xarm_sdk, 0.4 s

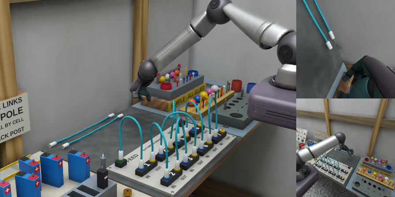R 699 -143 109, -10 -62 -78, 100 -5 -8, 12, tips 15 28 124, 15 66 125, 6 44 74, -10 40 66, -21 39 59. Base. Camera -197 1218 714, 51 -79 -35, -83 -55 3
arm.set_servo_cartesian([698.8, -142.8, 108.8, -174.0, 38.5, 90.7])
arm.set_gripper_position(108)
arm.move_thumb(14.8, 27.9, 124.1)
arm.move_index(15.1, 66.2, 125.5)
arm.move_middle(6.2, 43.9, 74.4)
arm.move_ring(-9.6, 39.9, 66.5)
arm.move_little(-21.3, 39.1, 59.4)
base.move(0.0, 0.0, 0.0)

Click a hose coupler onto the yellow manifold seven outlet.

arm.set_servo_cartesian([746.5, -102.1, 54.7, -178.6, 48.5, 91.8])
arm.set_gripper_position(104)
arm.move_thumb(15.0, 28.0, 124.2)
arm.move_index(15.2, 65.9, 125.2)
arm.move_middle(6.1, 43.6, 73.9)
arm.move_ring(-9.6, 39.9, 66.6)
arm.move_little(-21.1, 39.0, 59.3)
